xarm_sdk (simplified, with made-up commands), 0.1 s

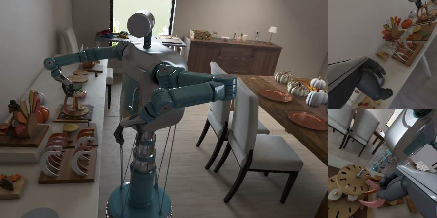R 367 -438 172, -6 4 -100, -64 76 7, 1, tips 15 40 124, 24 55 126, 6 55 125. L 320 450 343, 0 0 -100, -82 58 0, 42, tips 15 -18 124, 24 -76 126, 7 -75 125. Base. Camera 681 1223 907, -49 -76 -43, -86 49 11
right.set_servo_cartesian([367.4, -437.6, 172.5, 176.1, -0.9, -139.8])
right.set_gripper_position(5)
right.move_thumb(14.8, 39.6, 124.1)
right.move_index(23.7, 55.1, 125.6)
right.move_middle(6.5, 55.2, 125.1)
left.set_servo_cartesian([320.3, 449.6, 343.0, -179.7, -0.1, -125.1])
left.set_gripper_position(371)
left.move_thumb(14.8, -18.3, 124.5)
left.move_index(24.3, -75.5, 125.8)
left.move_middle(7.0, -74.9, 124.8)
base.move(0.0, 0.0, 0.0)

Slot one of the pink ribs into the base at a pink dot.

right.set_servo_cartesian([367.4, -437.6, 166.5, 176.1, -0.9, -139.8])
right.set_gripper_position(2)
right.move_thumb(15.7, 49.6, 120.6)
right.move_index(22.6, 50.2, 123.9)
right.move_middle(6.1, 50.6, 123.1)
left.set_gripper_position(378)
left.move_thumb(15.0, -17.4, 124.5)
left.move_index(24.3, -75.6, 125.7)
base.move(0.0, -0.1, 0.0)
